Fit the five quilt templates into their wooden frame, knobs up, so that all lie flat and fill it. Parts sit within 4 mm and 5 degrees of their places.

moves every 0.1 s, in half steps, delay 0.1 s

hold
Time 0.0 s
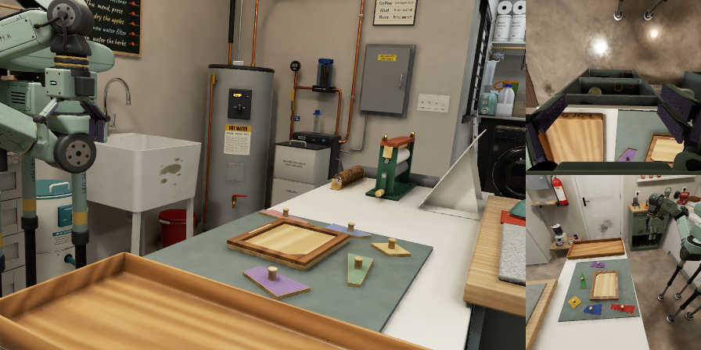C511 R405539479500600500546500589120e324517484

Re503508492
Re511522481
hold
hold
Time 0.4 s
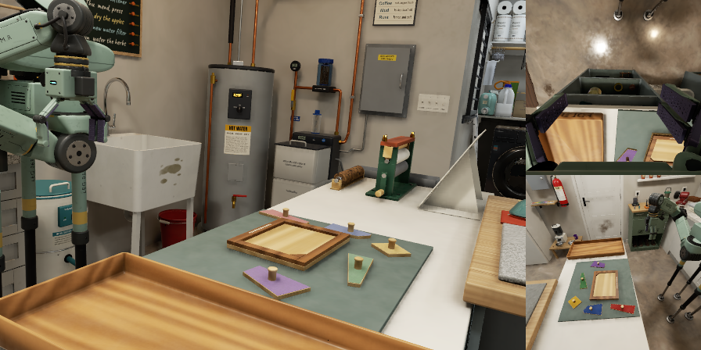C511 R405539479500600500546500589120e326520481

hold
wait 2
B503501500
B512503500
B525506500
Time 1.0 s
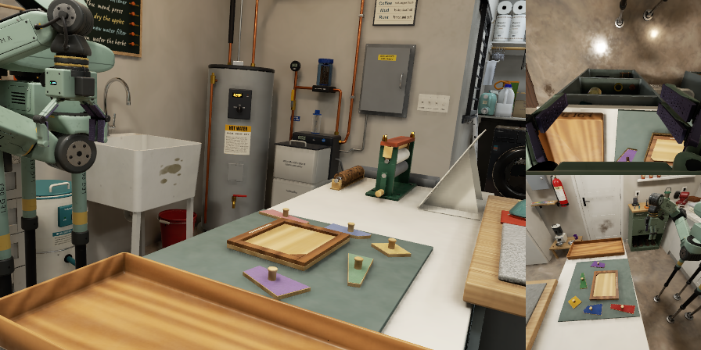C511 R406538478500600500546500589120e328520481

B539509500
B550511500
B556513500
B559514500
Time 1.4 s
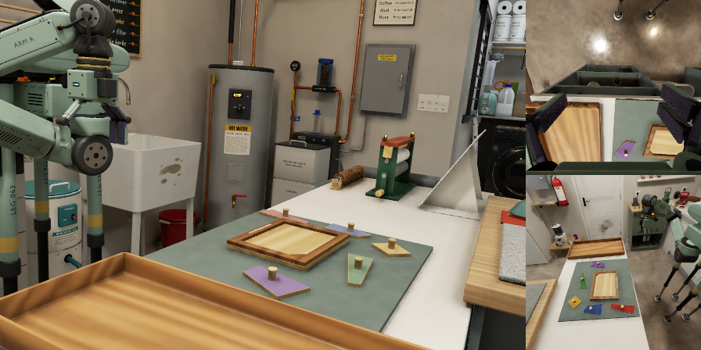C511 R424539474500600500546500589120e347520476

B559514500
B553512500
B545510500
B533507500
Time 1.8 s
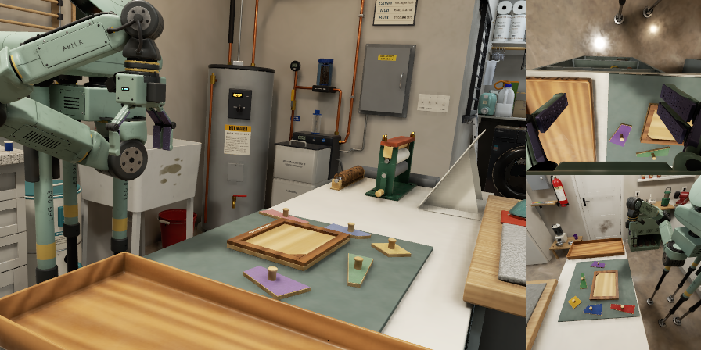C511 R447539468500600500546500589120e370520470

B518504500
hold
hold
hold
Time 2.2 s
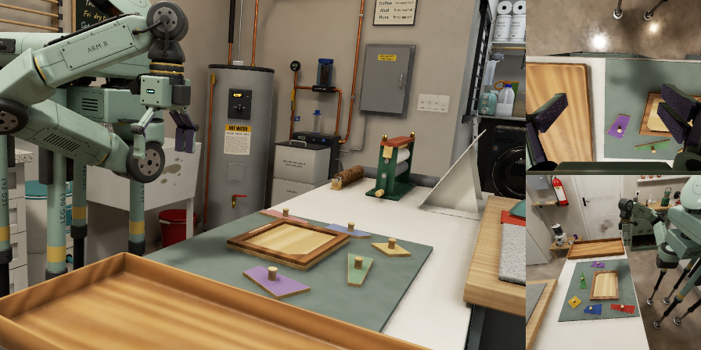C511 R454539466500600500546500589120e374520469

hold
hold
hold
R516508495500498500460e504486505
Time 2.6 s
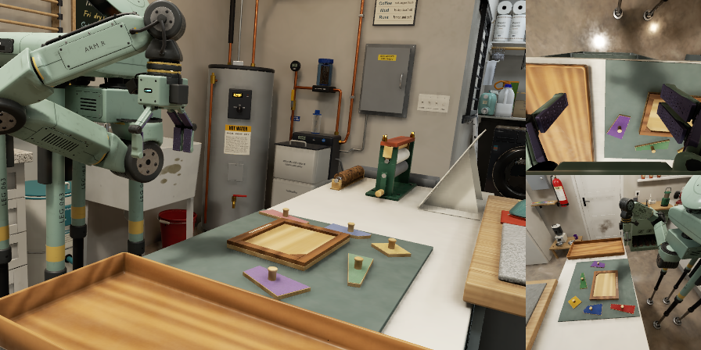C511 R454539466500600500546500589120e374520469

R536520485500496500460e514474505
R567538473500494500460e542482484
R593554462500490500460e570500460
R610574455500488500460e588514448
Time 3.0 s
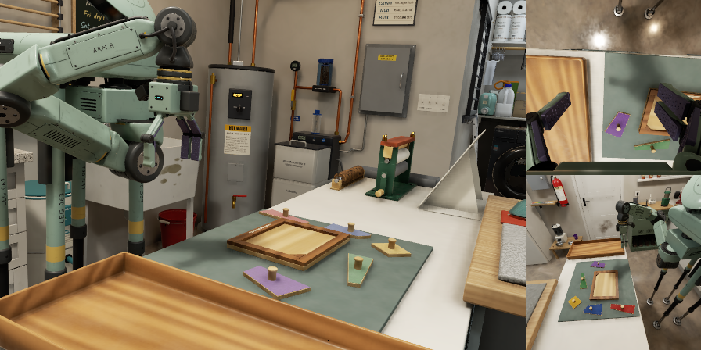C511 R464544462500600500543500590107e383517465

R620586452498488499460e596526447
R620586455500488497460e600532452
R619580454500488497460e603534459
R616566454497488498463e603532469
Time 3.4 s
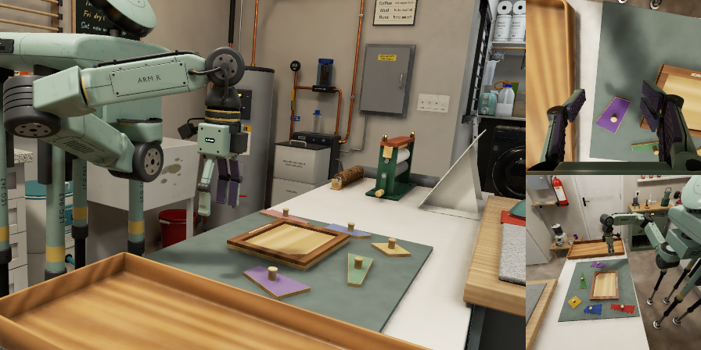C511 R489562452499600501535499594071e404523455

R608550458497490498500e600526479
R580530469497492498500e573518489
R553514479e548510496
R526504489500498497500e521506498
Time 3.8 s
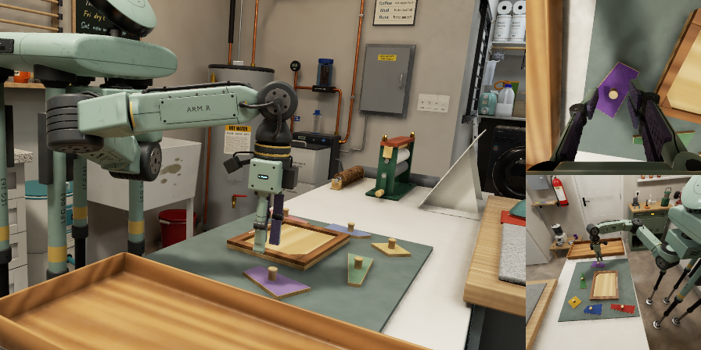C511 R508571444499600500528500596038e421527452

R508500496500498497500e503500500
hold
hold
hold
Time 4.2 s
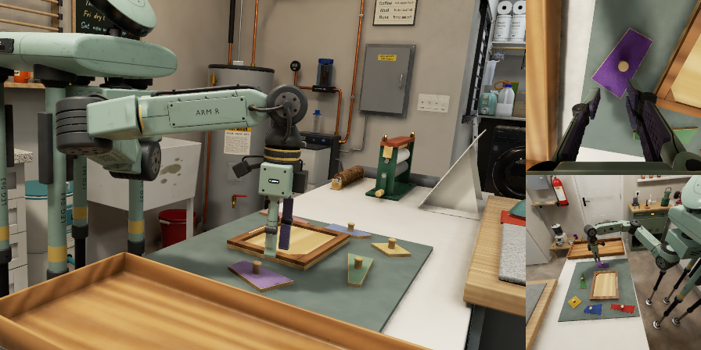C511 R510571443500600500527500596038e422527452

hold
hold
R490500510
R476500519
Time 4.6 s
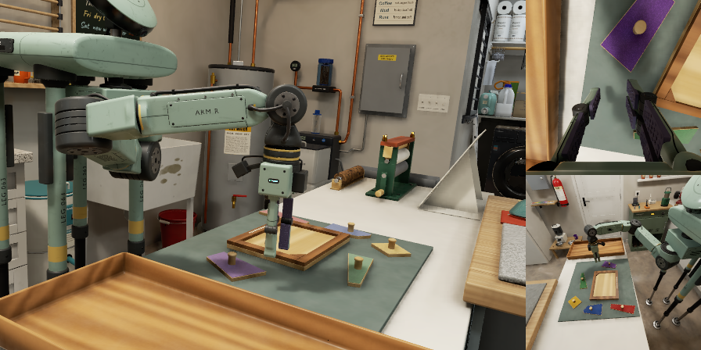C511 R510571443500600500528500596038e421527452

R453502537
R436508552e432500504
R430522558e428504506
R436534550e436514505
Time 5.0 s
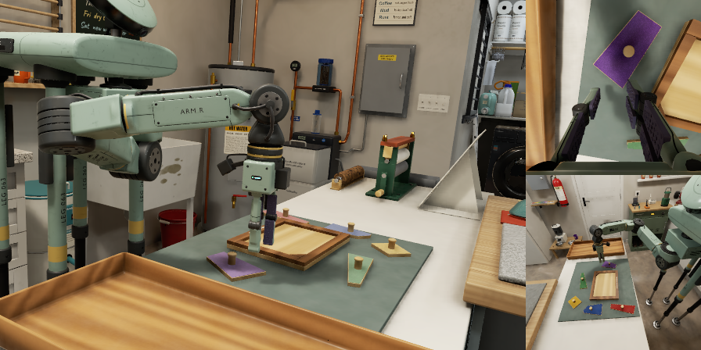C511 R499573452500600499528501596038e408527453

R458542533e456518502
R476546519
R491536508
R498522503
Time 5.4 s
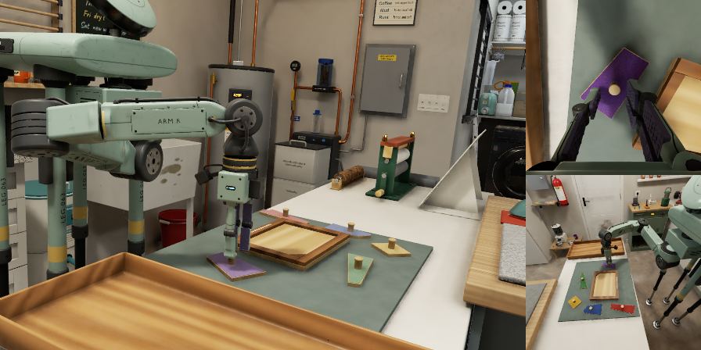C511 R491581459500600499528500596038e401531453

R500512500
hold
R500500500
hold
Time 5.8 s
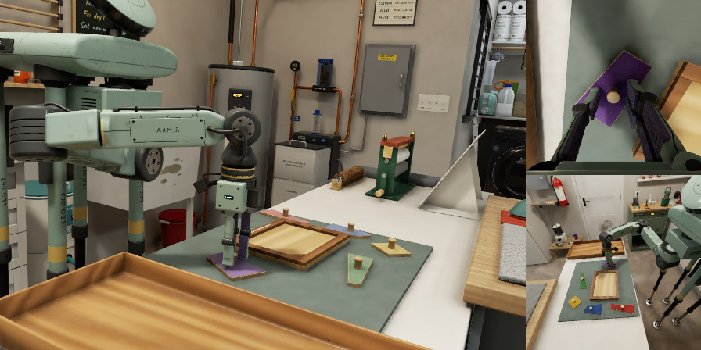C511 R491583459500600500528500596038e402532452

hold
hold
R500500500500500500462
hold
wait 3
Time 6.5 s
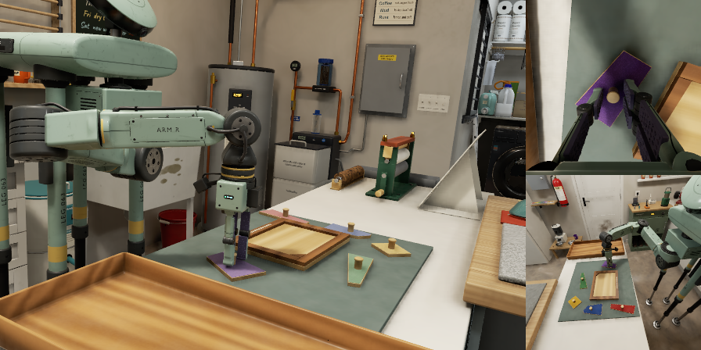C511 R491583459500600500528500596022e401532452

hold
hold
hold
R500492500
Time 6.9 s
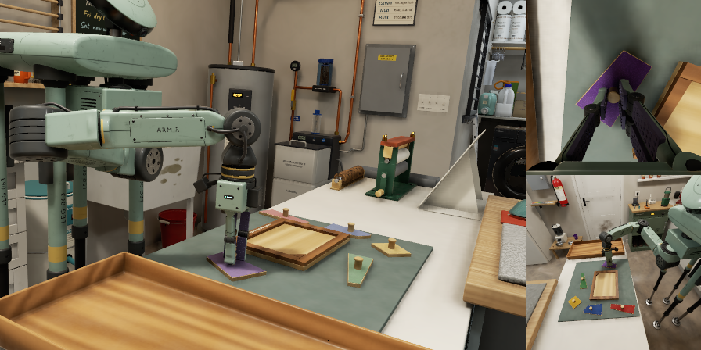C511 R491583459500600500528500596015e401532452

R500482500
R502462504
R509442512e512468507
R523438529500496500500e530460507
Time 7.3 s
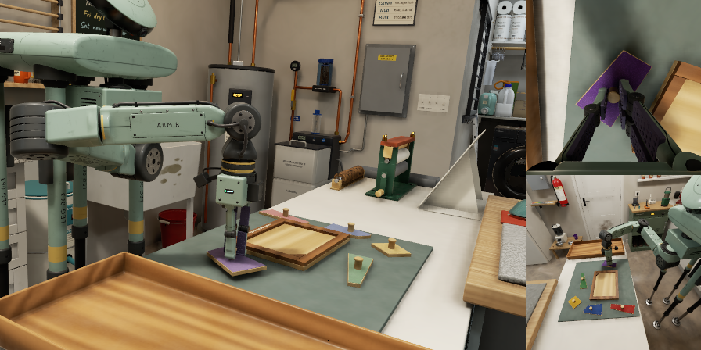C511 R492578459500600500527500596015e403528453

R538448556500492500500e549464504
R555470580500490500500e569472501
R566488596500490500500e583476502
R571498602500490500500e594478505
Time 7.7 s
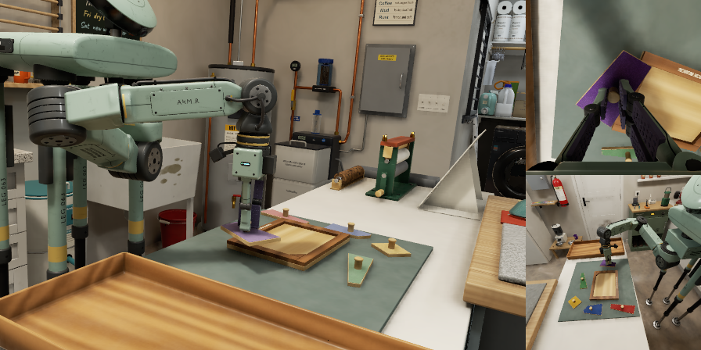C511 R501568472500600500522500598015e416521454

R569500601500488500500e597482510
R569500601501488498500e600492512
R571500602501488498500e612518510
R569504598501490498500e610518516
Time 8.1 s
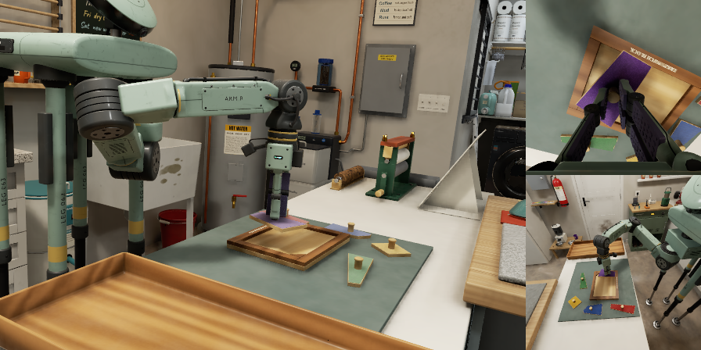C511 R516568494499600499514501599015e438520456

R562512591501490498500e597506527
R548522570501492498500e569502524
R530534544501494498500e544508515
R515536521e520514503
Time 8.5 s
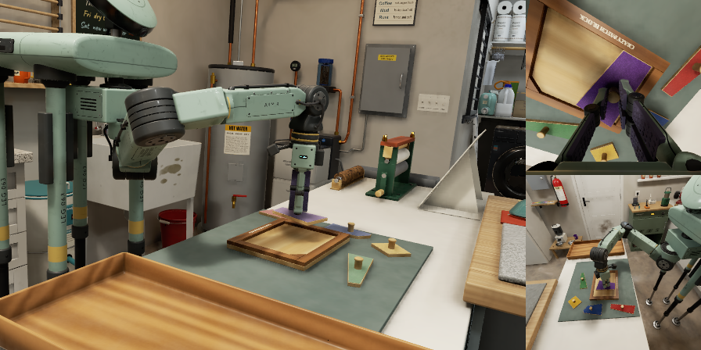C511 R528572512499600500507500600015e455521461

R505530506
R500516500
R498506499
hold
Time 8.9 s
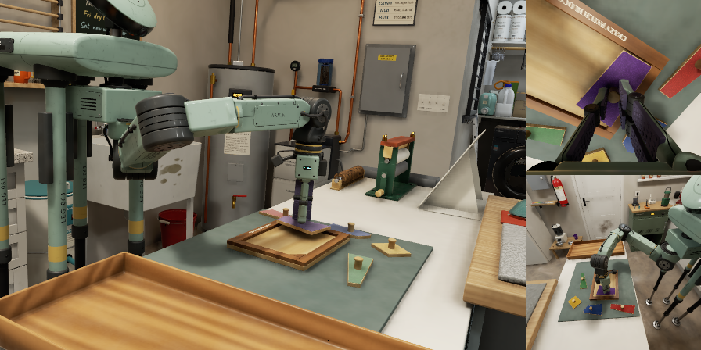C511 R529577513500600500506500600015e456524460

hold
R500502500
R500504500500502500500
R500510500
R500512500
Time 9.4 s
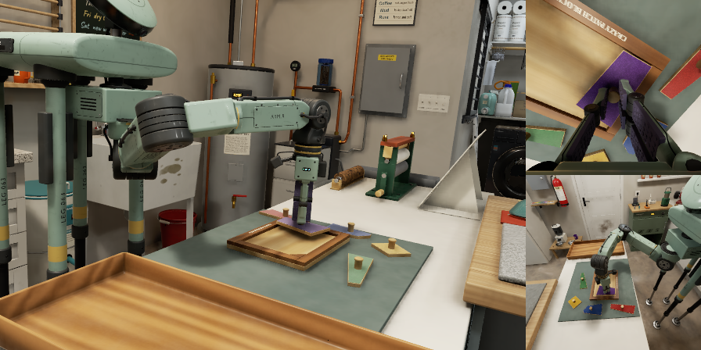C511 R529578513500600500507500600015e456524460

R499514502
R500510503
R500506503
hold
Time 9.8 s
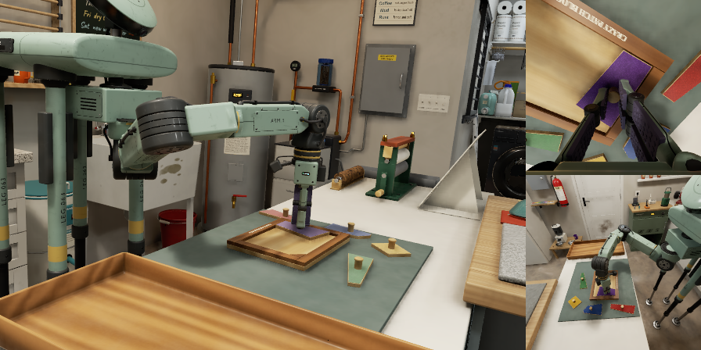C511 R529580514500600500507500600015e456525460

hold
R500500500500500500522
hold
hold
hold
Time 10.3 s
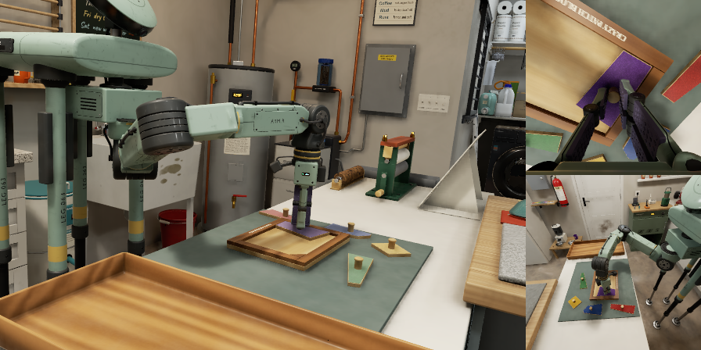C511 R529580514500600500507500600024e456525460

hold
hold
R500498500
R500486500
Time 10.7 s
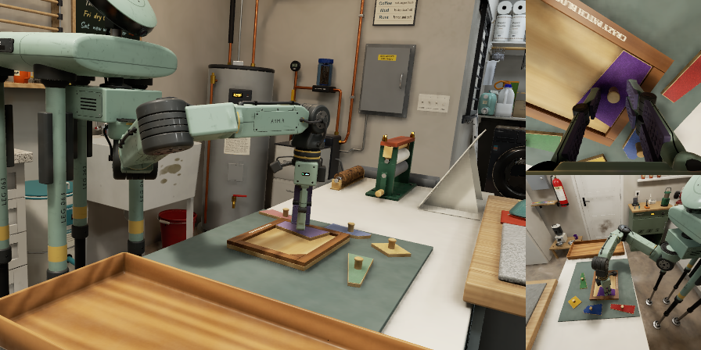C511 R529580514500600500507500600038e456525460

R500472503
R497464518500494500500
R492466541499484502500e515478516
R485478578500468500500e532484524
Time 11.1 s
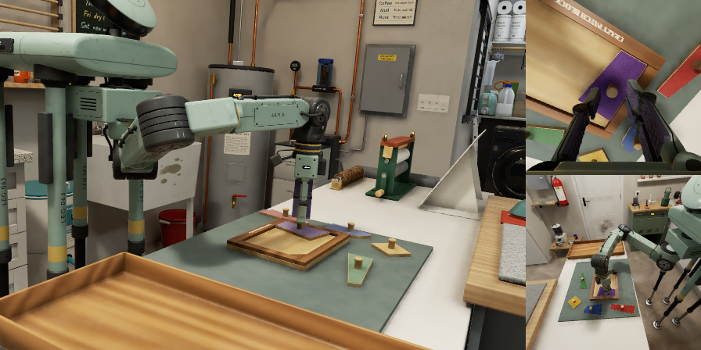C511 R528574516500600500504500600038e458522462

R480494605500458500500e547492530
R475508621500450500500e560498537
R477516615500452500500e563502539
R481516586502464501500
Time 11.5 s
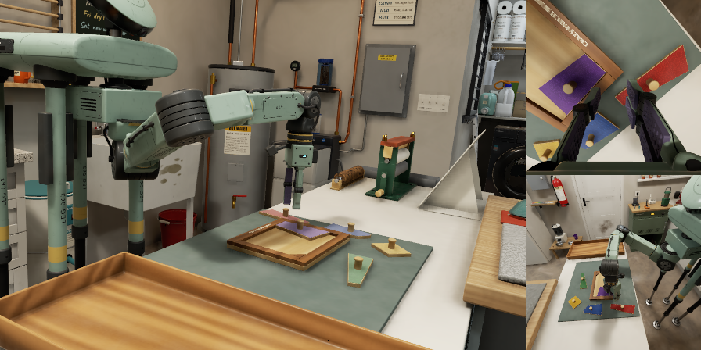C511 R524574538500600499473501596038e469521469

R488514553502478501500
R495508526502490501500
hold
hold
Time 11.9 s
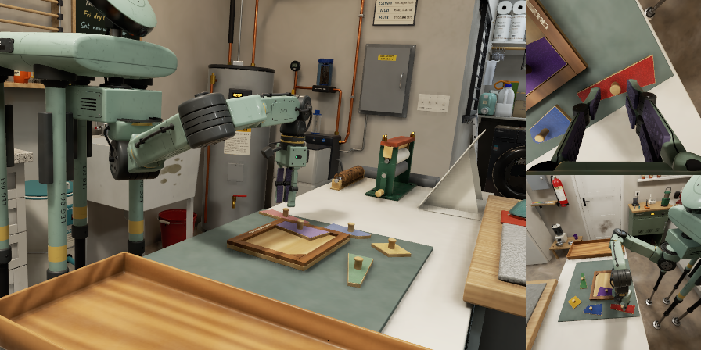C511 R522576549500600500459500591038e474522472

hold
R500510500
R497520500
R497528500
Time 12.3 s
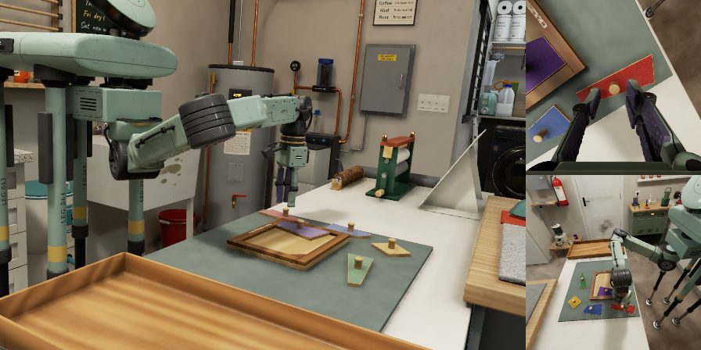C511 R522577549499600500460500591038e474523472

R500528500
R500524500
R500516500
R500508500
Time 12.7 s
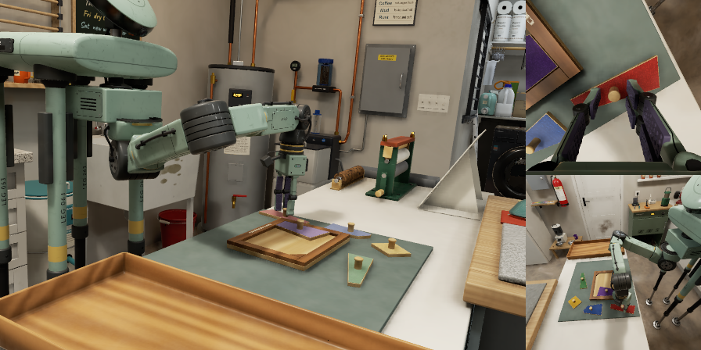C511 R521583549499600500460500591038e475525471

hold
hold
R500500500500500500463
hold
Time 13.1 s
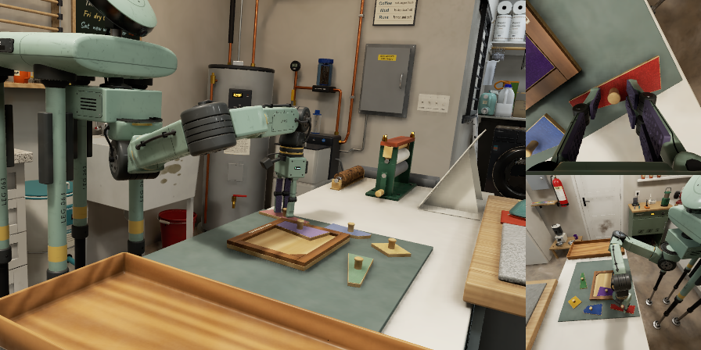C511 R522583549499600500460500591036e475526471

hold
hold
hold
hold
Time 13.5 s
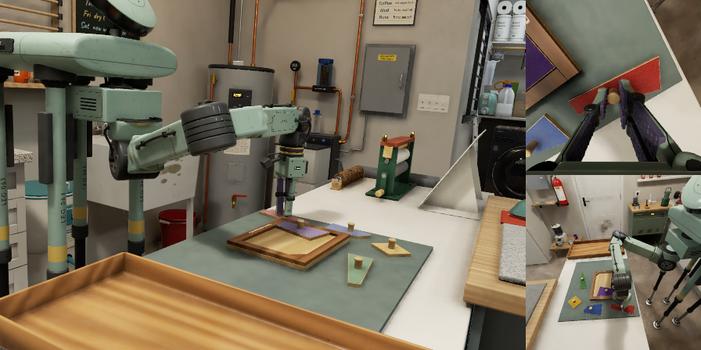C511 R522583549499600500460500591016e475526471

R500498500
R500488500e496488502
R498472499e492480504
R498450493500506500500
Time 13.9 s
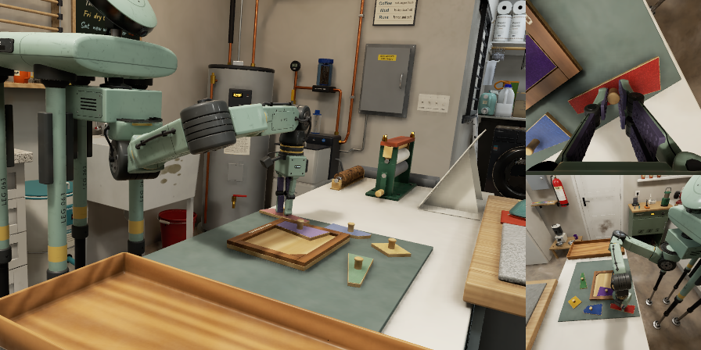C511 R521581549499600500460500591015e474524472

R496436482500514500500
R489442462500532500500e469488482
R484460441500550500500e458506466
R479480420500566500500
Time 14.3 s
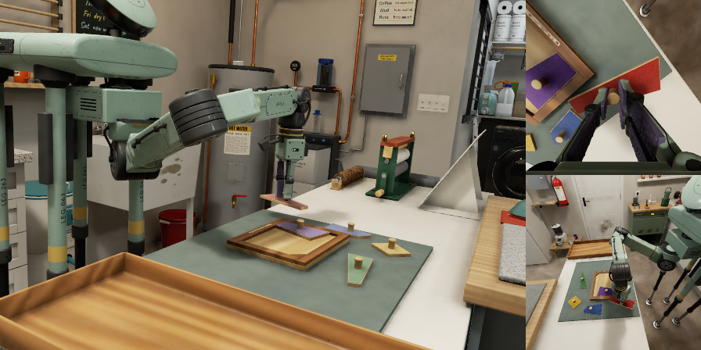C511 R519569541500600500481500598015e467521468

R473494408499576502500
R471500401499582502500
R471500401499584502500e402480467
R472500400499584502500e407490471
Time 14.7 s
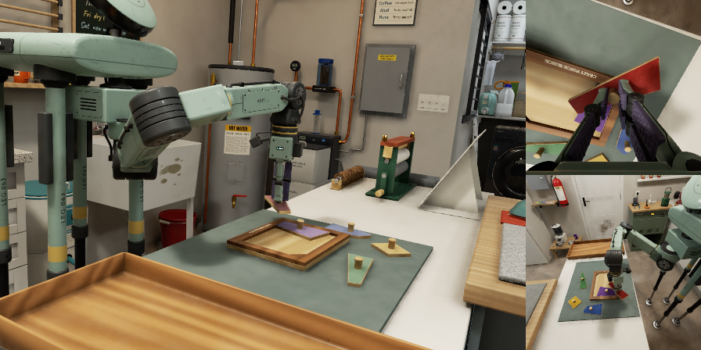C511 R514568521500600501538500592015e448519459

R473500403497582500500e421514472
R475506412500574500500
R481514429500560500500
R485528449499542502500
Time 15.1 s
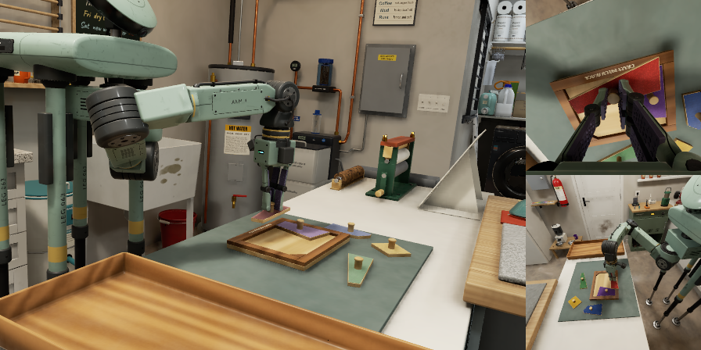C511 R508570502500600501580499560015e433522454

R491538471497524500500
R498534489498510499500
R500524497
R500512500500500500500
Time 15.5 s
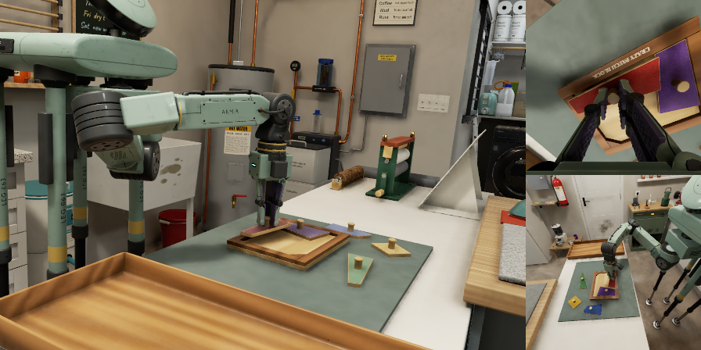C511 R507576499500600500587500550015e430524453

R500504500
hold
hold
R500502500
R500504500500498500500
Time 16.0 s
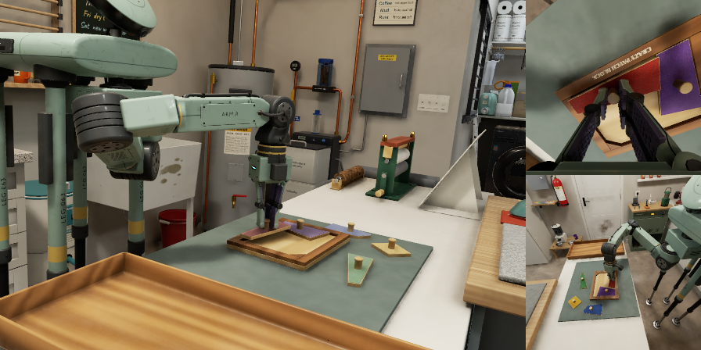C511 R507577499500600500587500550015e430525453

R500510500
R500514503
R499514502
R499510502
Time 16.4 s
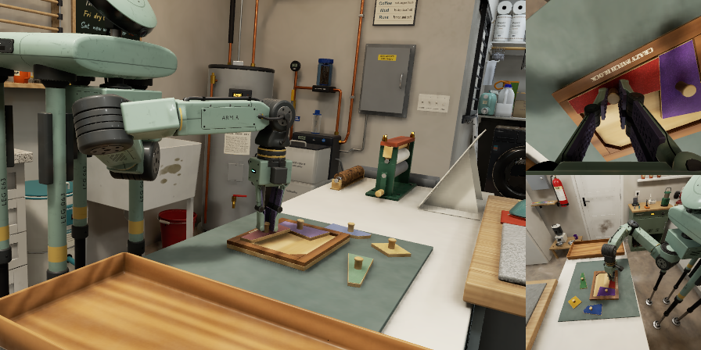C511 R507580499500600500586500551015e430526453

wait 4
R499500502
hold
hold
R497500500500500500523
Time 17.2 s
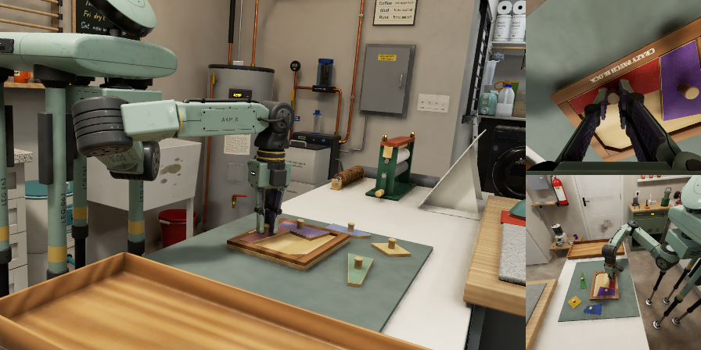C511 R507580499500600500586500551015e430526452

hold
hold
hold
hold
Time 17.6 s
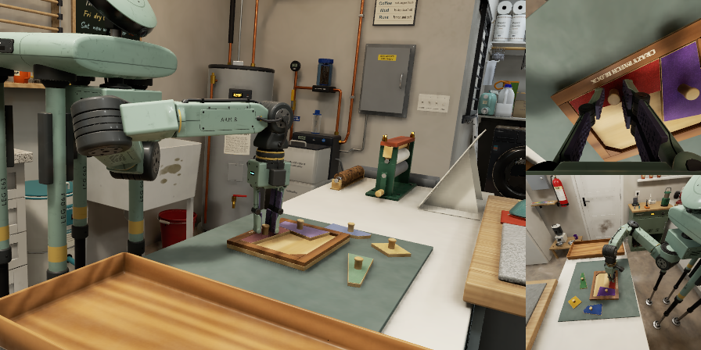C511 R507580499500600500586500551035e430526452

hold
R500494500
R502480501
R509468504500498500500e508480509
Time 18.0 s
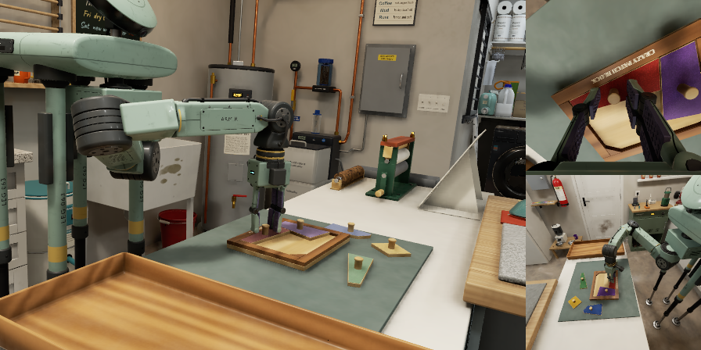C511 R507578499500600500586500551038e430525453

R522464511500496500500
R548470523500492500500
R577486537500486500500
R600498547500480500500
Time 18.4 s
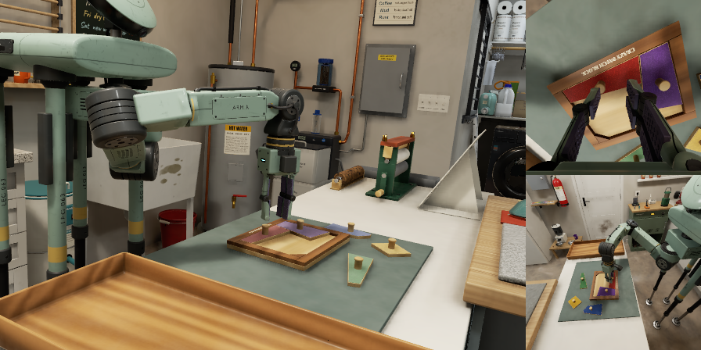C511 R517572504500600500583500556038e441522456

R611502552500478500500e618496542
R614502554500478500500
R616500556498480499500
R618506555500478497500
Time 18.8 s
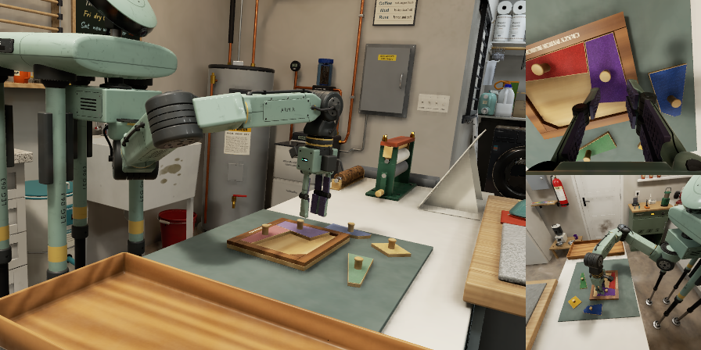C511 R541572515499600500573501568038e466523466

R611516552500480497500e596516566
R589520541500484497500e574516557
R561516528500488497500e549512541
R537510515500492497500
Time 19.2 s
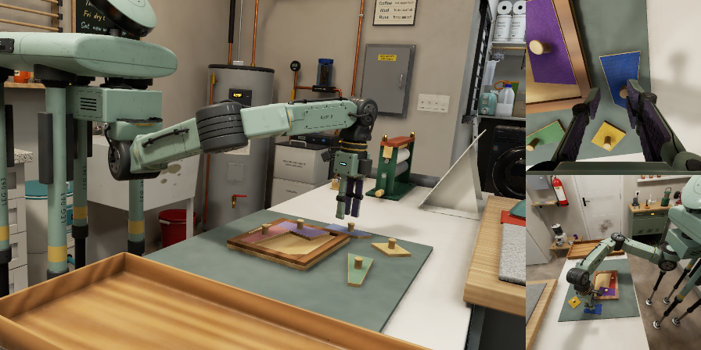C511 R560576524499600500564501577038e483526479

hold
R503502500
hold
hold
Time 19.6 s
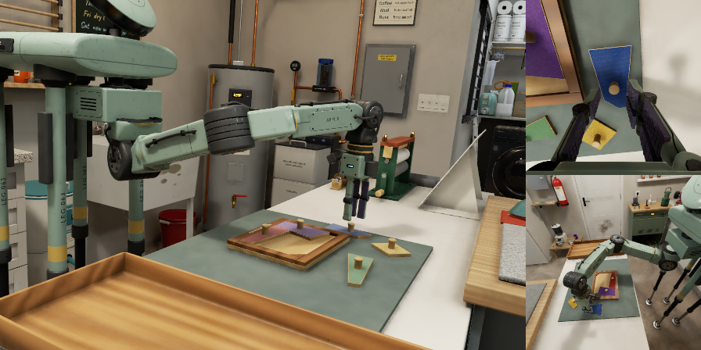C511 R562576525500600500563500578038e484526480

R500510500
R500520500
R500526500
R500528500
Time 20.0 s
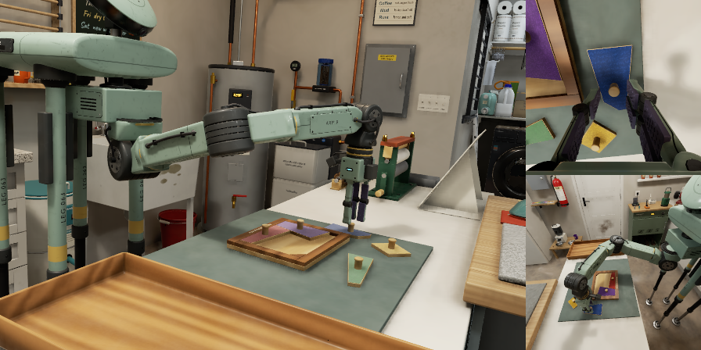C511 R562580525500600500563500578038e485528479

R500524500
R500518500
hold
hold
